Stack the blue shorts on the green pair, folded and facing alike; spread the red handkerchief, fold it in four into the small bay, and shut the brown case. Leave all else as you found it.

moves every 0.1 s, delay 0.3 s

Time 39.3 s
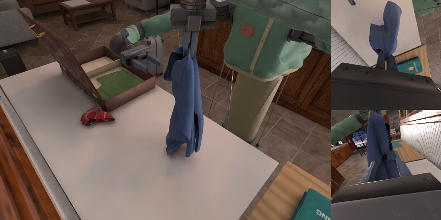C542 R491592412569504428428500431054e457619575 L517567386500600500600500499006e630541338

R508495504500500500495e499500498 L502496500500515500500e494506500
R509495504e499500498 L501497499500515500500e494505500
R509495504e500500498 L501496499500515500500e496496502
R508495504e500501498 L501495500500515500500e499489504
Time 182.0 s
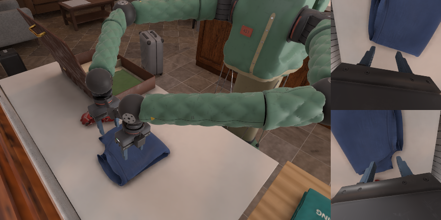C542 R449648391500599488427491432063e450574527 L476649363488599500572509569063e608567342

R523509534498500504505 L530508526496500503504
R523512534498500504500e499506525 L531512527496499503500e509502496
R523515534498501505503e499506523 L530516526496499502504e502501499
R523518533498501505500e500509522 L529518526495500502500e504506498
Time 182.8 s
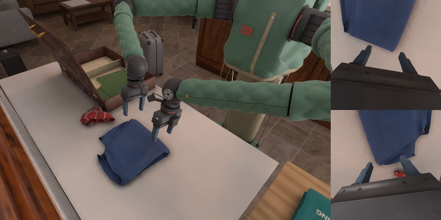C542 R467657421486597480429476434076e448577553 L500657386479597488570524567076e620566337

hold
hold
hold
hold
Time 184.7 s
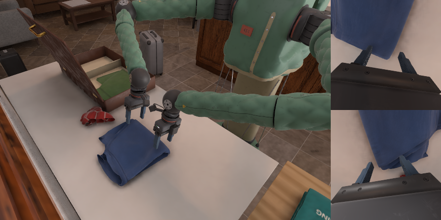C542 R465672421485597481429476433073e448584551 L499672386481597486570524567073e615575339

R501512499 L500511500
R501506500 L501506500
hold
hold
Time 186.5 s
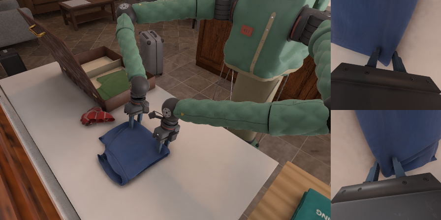C542 R464679420485597481429476433035e448587549 L498679385481597485570524567034e613579340

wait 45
R501498500500500501490 L501499500500500501490
hold
R501499499500500500500 L501499499
hold
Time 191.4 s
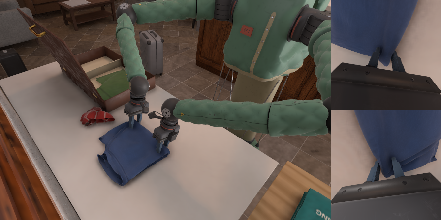C542 R464680420485597481429476433032e448587549 L498680385481597485570524567031e613579340

R501499500500500500497 L501499500500500500497
hold
R501498500500500500492 L501499500500500500493
hold
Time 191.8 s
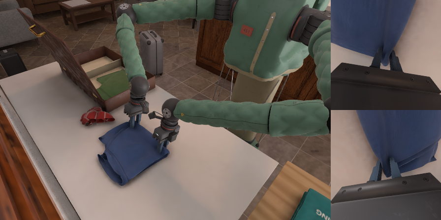C542 R464680420485597481429476433020e448587549 L497680385480597485570525567019e614579340

hold
R501500500500500500495 L501499499500500500494
hold
R500500500
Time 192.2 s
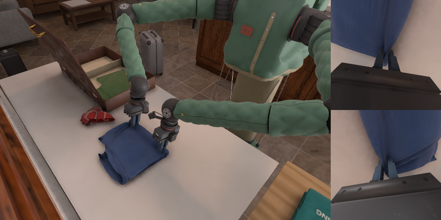C542 R464679420485597481429476433013e448587549 L497680385480597485570524567013e613579340

R500500500500500501495 L501500500500500500495
R501500500500500501495 L501500500500500500495
R501501500
hold
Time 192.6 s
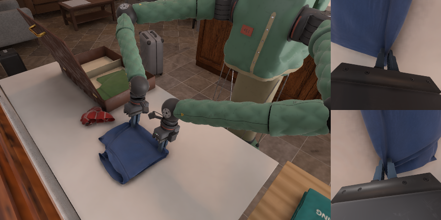C542 R464679420485597481430476433008e448587549 L497679385480597486570524567008e613579340

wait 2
L501500499
hold
R501501500
L501499500
R501500500
hold
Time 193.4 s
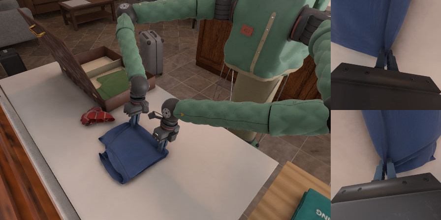C542 R463679420484597481430475433008e448587549 L497679385480597486570524567008e613579340

R501500500 L502499500
hold
hold
hold
R498492497 L498491497
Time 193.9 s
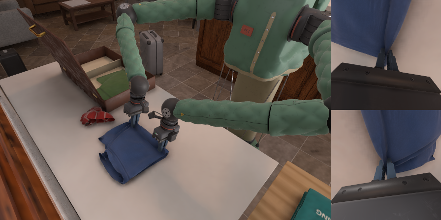C542 R463679420484597481430475433008e448587549 L497679385480597485570524567008e614579340

R495483494501500499500 L494482494
R493477493 L493476492501499499500e495491502
R494475493 L494475493e495490502
R495474493500500500500 L495475494e495491502
R495473494501500500500e500495490 L495473494500500500500e495492502
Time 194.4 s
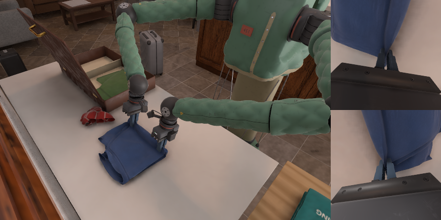C542 R462675418485597482429476433007e448584548 L495675383480597486570524567007e613576340

R495473495501500500500e500490490 L495473494501500499500e497492502
R496473495e500489491 L495473495e497492502
R496469494500500499500e500489491 L496470496501500499500
R498471496501500499500e500491492 L498471497
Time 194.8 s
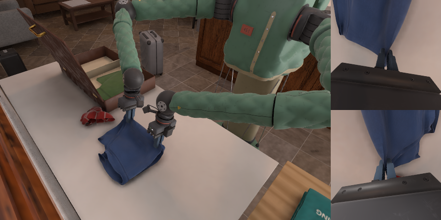C542 R459664415486597483429478433007e448580547 L492664380482597487570522568007e613570340

R498468497501500499500 L498469497501500499500
R499468498 L498468497501500499500
R499465497501500499500 L499465497501500499500
R499465498502500498500 L499465498502500499500
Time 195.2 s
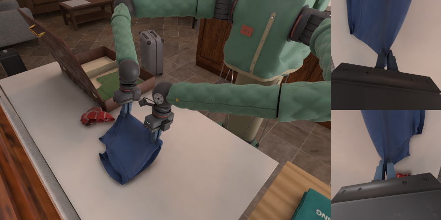C542 R457653413487598483429479433007e448574546 L490653378483598488571521568007e614564340

R499463497502500498500e501486490 L499463498502500498500e494487504
R499461498502500499500 L499462498502500498500e495486504
R500462498502500499500 L500462499501500498500e495488504
R501463499 L501464499501500498500e494492504
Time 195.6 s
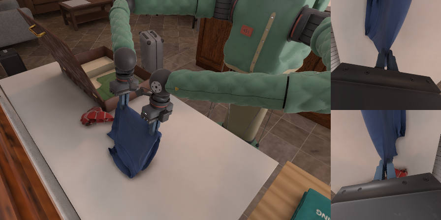C542 R456640413489598485428482432007e448568546 L489640377484598490571518568007e615558340

R501465499501500499500 L500464500501500499500e495490504
R501467500501500499500 L501467500e495490504
R502471503 L501470503501500500500e495491504
R502472506 L501472507
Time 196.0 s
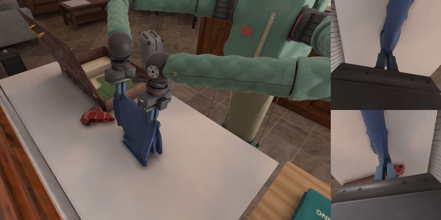C542 R455625412491599487428484432007e449561545 L489625377487599492572515568007e615551341

R502472514 L502473515
R502472521 L502474522
R501472529 L501472529
R501474534 L500473534
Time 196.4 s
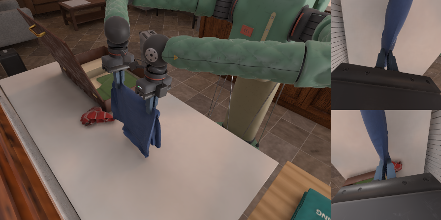C542 R455613413492599488428486432007e449557548 L488613379488599493572514568007e615545342

R499476538e502495528 L499476538e480489513
R498479536e503496527 L498479536e478489514
R499486523 L499486523
R501494508 L501495508
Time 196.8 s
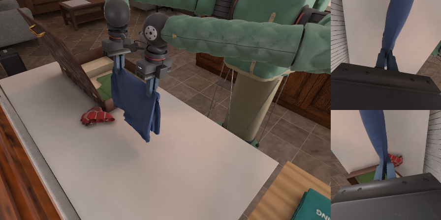C542 R455603426492599488428485432007e450554561 L488603391488599493572514568007e611539346

hold
hold
R502498500 L502498500
hold
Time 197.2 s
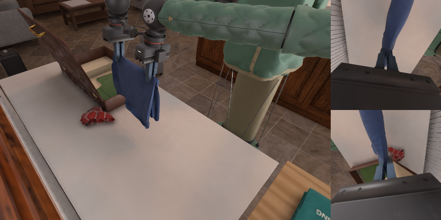C542 R454599434492599488428486432007e450553566 L487599399488599492572514568007e608537348

R502497503 L502496503
R502497503 L502497503
hold
L502498500
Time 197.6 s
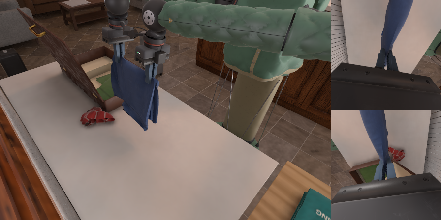C542 R454599434492599488428486432007e450553567 L487599399488599493572514568007e608537348

hold
hold
hold
R498492516 L498493516
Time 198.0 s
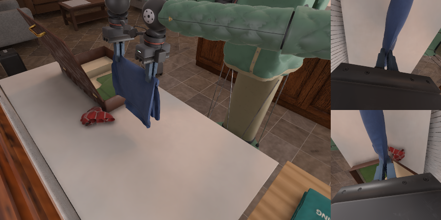C542 R454599434492599488428486432007e450553567 L487599400488599493572514568007e608537348

R493488531 L493488531
R488488537 L488488538e470496519
R486492534e504503524 L486492534e471498519
R483495530e504504521 L483496530e469502519
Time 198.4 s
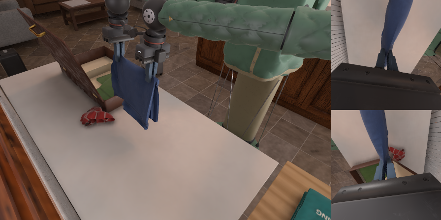C542 R453597438492599488428486432007e451554574 L486598403488599493572514568007e604536350

R480496529e504506522 L480499529e466505521
R477498530e505508523 L476500530e463505525
R474498533e506508524 L474499533e462505528
R472497536e507508525 L472497536e461506531
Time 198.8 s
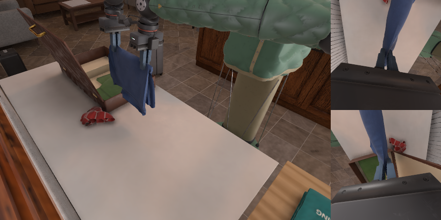C542 R445595454492599488428486432007e453555586 L478595419488599492572514568007e593533358

R471497537e507508524 L472497538e461506533
R471497537e507508522 L471498537e461507535
R472498536e507508520 L471498535e462508536
R474498532e506507516 L473498532e465509535
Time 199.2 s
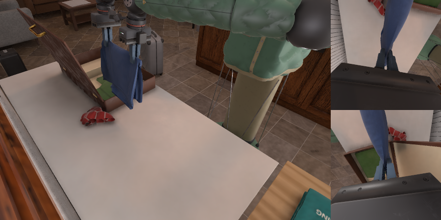C542 R434595466492599488428486432007e457558598 L467595431488599493572514568007e580533369

R474498531e506506514 L474498531e466510536
R476497528 L477498528e470509534
R478498526 L479499525e472510533
R479499523 L479500523e473511533
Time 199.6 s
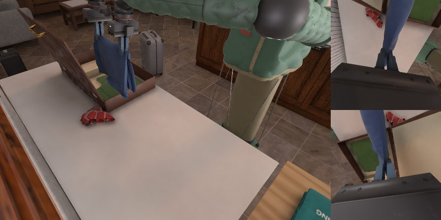C542 R421595480492599488428486432007e461560608 L454595446488599493572514568007e567534382

R480502523 L479502523e473513534
R480503521 L480504522e475514533
R480505521 L481506521e476515533
R481506519 L482507519e477517532
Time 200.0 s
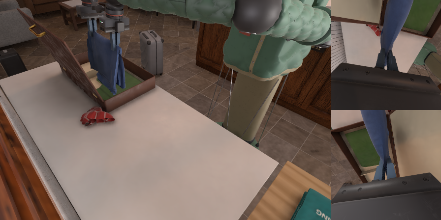C542 R411595491492599488428486432007e464562614 L444596456488599493572514568007e558536394

R482507518 L482508518e478517533
R483508517 L482508517e479517533
R483509516 L483509515e480517533
R484509514 L484509514
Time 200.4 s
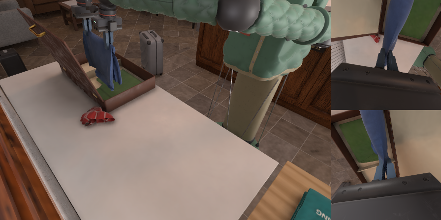C542 R402599499492599488428486432007e465564617 L435599465488599493572514568007e551540404

R485509512 L486510513
R491504507 L492506508
R498500503
hold
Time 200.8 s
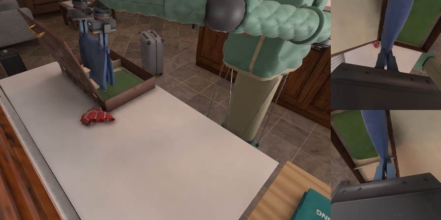C542 R395604506492599488428486432007e466566619 L427604471488599493572514568007e545544413

hold
hold
hold
R500499499 L501499500
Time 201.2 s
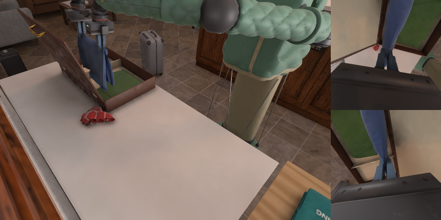C542 R393605507492599488428486432007e466566619 L426606472488599493572514568007e545544414

L501499498
R502498498
hold
hold
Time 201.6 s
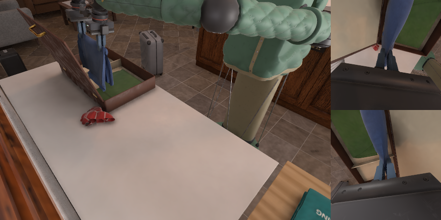C542 R392605507492599488428486432007e466566619 L426606472488599493572514568007e545545414

L502498500
hold
hold
hold
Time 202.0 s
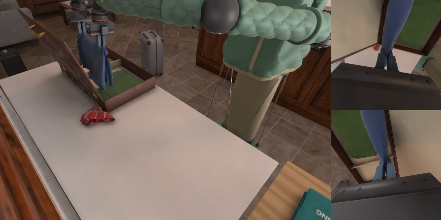C542 R393605507492599488428486432007e466566619 L426606472488599493572514568007e545545414

hold
hold
hold
hold
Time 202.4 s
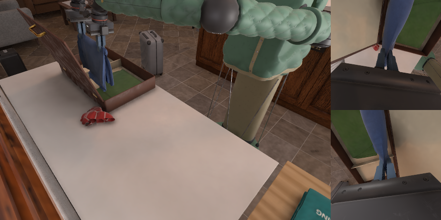C542 R393605507492599488428486432007e466566619 L425606472488599493572514568007e545545414

hold
hold
hold
hold
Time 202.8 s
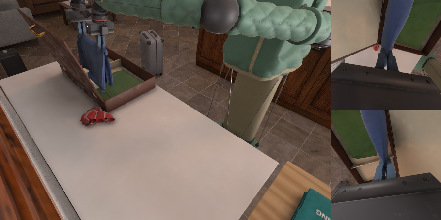C542 R393605507492599488428486432007e466566619 L425606472488599493572514568007e545545414

hold
hold
hold
hold
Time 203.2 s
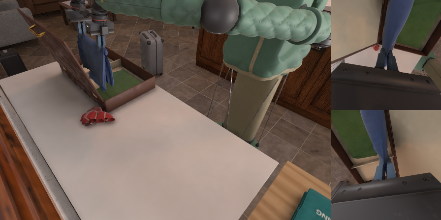C542 R393605507492599488428486432007e466566619 L425606472488599493572514568007e545545414

hold
hold
hold
hold
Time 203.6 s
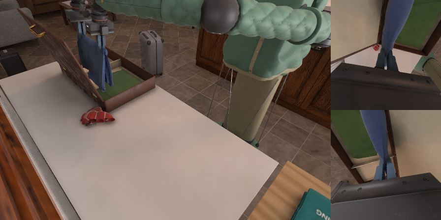C542 R393605507492599488428486432007e466566619 L425606472488599493572514568007e545545414

hold
R501498499 L502499499
R499506496 L501505496
R498515493500500499500 L500512492
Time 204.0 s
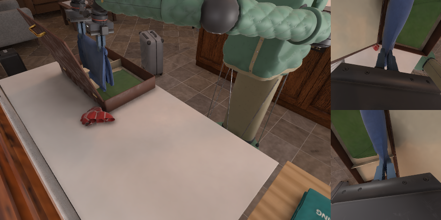C542 R393605507492599488428486432007e466566619 L425606472488599493572514568007e545545414

R499520492 L499517492
R500519494 L500518493
R501517497 L502518496e494516508
R502516499 L503516498
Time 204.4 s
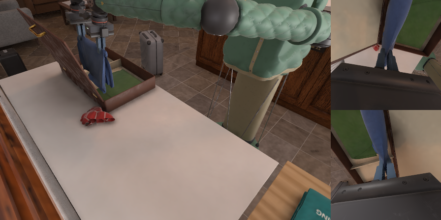C542 R392611504493599488428487432007e465567617 L425611469488599493572514568007e545548413

R504515500 L504514501
R505515502499500501500 L505515502500500501500
R507514505 L508515505499500501500
R511514509499500502500 L511514508499500502500
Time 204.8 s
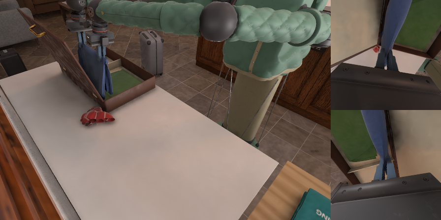C542 R391618503493599488428487432007e465568617 L425618468488599493572514568007e544551412

R514512511498500502500 L514512512498500502500
R516512513498500502500 L516512513498500502500e496505507
R516512514498500502500 L516513515498500502500
R517514515498500503500 L517514514498500502500
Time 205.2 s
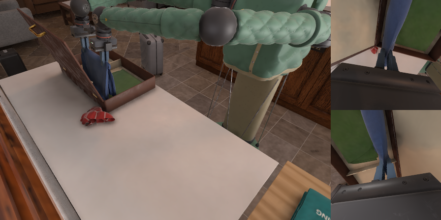C542 R394625506491599487428484432007e468571622 L428625471486599491571516568007e545553410

R516515513498500503500 L516515513498500502500
R515515512498500502500 L515515512498499502500
R515516512498500502500 L515517513499499502500
R516517513498500502500 L516518513498500503500
